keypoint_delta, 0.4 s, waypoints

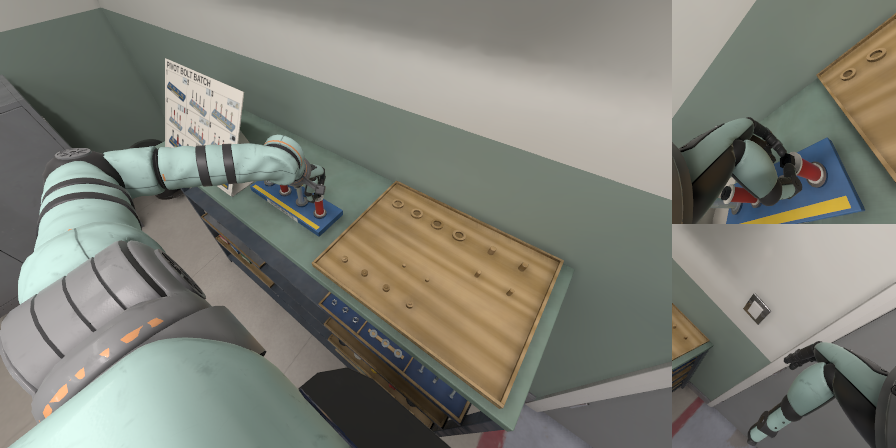R 506 75 -24, 0 100 0, 64 0 76, 81, tips 13 -10 103, 18 89 104, 3 90 105. L -75 489 495, -1 100 -1, -36 -1 -93, 6, tips 15 -25 90, 15 -51 91, 6 -37 59. Base. Head 40 47. Camera 582, -4 77 63, 100 6 0

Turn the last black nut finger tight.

R500500500499500500499500500 L500501500491499517509499485t501493498i501507498m500500497 B500500500
